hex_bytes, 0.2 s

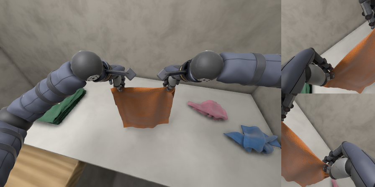R 114 342 381, -3 99 14, -24 -14 96, 0, tips 15 39 124, 24 54 127, 4 53 125, -13 48 122, -27 49 109. L -83 341 381, 4 99 13, -24 14 -96, 1, tips 16 -36 125, 22 -51 126, 3 -52 126, -13 -47 122, -28 -49 109. Base. Head 0 45. Camera 1495, 0 71 71, 100 0 0

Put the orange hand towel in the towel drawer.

800800800800800800FFF800800800800800800800800800800800800800800800800800800800800800FFF80080080080080080080080080080080080080080080084C80494F800800
